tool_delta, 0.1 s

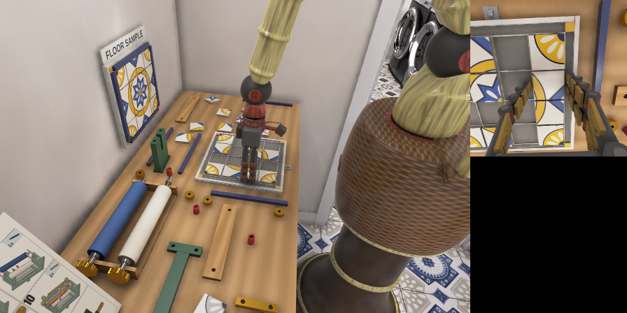R 67 608 708, 1 100 0, -18 0 -98, 62. Base. Camera 646, 2 62 79, 100 -3 0

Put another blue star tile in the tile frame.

R500500498 B500500500
